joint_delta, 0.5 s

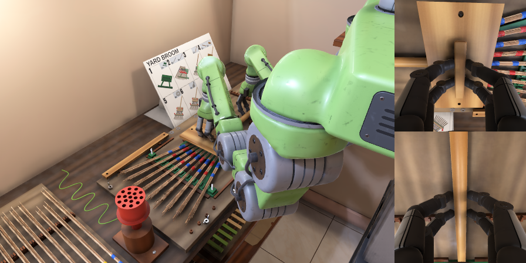R joints 26 -3 59 56 58 -146 -148, 487 -400 42, 1 -1 -100, -100 0 -1, 20, tips 18 -18 146, 18 19 146, -18 18 147, -18 -18 147. L joints -39 21 47 44 118 149 68, 488 -131 85, -1 2 -100, 0 100 2, 12, tips 19 13 146, 18 -15 146, -18 -14 146, -18 13 146. Torso joints 656. Base. Camera -34 554 748, 52 -61 -60, -77 -64 -2

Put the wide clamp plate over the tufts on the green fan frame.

R500490622425575410575508t500496500i500504500m500504499r500496499 L499500457527530463531489t500479490i499531483m499530483r499470483 B500500500
